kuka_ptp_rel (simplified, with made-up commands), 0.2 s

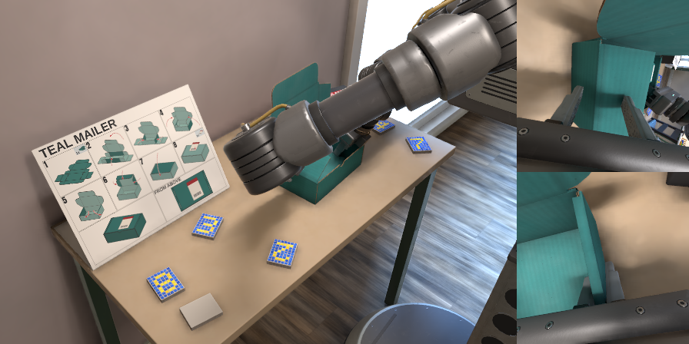R joints 49 15 -97 84 -45 -58 139, 472 -81 18, 42 0 -91, -1 -100 0, 9. L joints 48 43 -89 92 -27 -1 117, 470 148 90, 16 -67 -73, -14 -74 65, 58. Torso joints 924. Camera -104 973 875, 51 -60 -62, -76 -65 0

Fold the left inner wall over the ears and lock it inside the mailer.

R: PTP_REL {A1 0.01, A2 0.00, A3 -0.01, A4 -0.08, A5 0.07, A6 0.10, A7 -0.07}
R: GRIP(0.2)
L: PTP_REL {A1 1.84, A2 -2.42, A3 -0.78, A4 2.64, A5 -3.93, A6 -9.88, A7 3.56}
L: GRIP(58.3)
